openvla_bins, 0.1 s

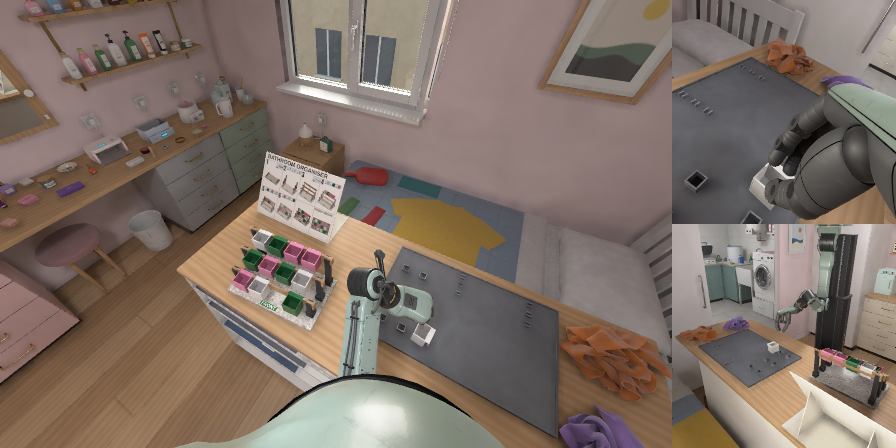R 225 246 792, 14 45 88, 95 18 -25, 14, tips 19 40 149, 30 72 150, 8 73 150, -13 48 80. Base. Camera 933, 0 -68 -73

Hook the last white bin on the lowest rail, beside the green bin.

134 130 129 128 138 139 30 128 128 128 128 128 128 128 128 128 128 128 128 128 128 128
